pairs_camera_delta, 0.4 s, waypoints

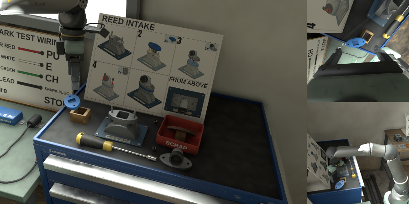R -242 -73 761, -13 88 45, 35 47 -81, 104. Camera 522, 11 -82 -57

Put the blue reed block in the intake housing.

position x=-15 y=-2 z=-2 rotation rx=-0.2 ry=-5.0 rz=-1.9
